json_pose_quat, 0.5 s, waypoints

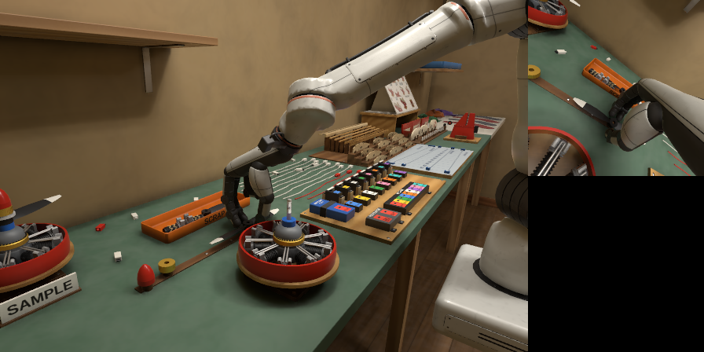R 556 301 20, 0 0 -100, 100 -1 0, 31, tips 22 40 176, 34 91 178, 9 93 178, -14 57 93, -30 55 84. Base. Camera 111 821 334, 59 -76 -29, -79 -62 1
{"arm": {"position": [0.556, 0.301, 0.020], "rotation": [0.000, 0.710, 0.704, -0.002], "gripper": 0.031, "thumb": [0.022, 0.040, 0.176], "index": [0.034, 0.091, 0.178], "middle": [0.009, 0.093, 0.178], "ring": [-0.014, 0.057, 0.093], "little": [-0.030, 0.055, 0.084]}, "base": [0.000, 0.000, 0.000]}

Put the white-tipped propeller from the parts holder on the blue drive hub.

{"arm": {"position": [0.556, 0.300, 0.021], "gripper": 0.002, "thumb": [0.022, 0.051, 0.175], "index": [0.033, 0.080, 0.177], "middle": [0.009, 0.083, 0.177], "ring": [-0.014, 0.057, 0.092], "little": [-0.030, 0.056, 0.083]}, "base": [0.000, -0.001, 0.000]}
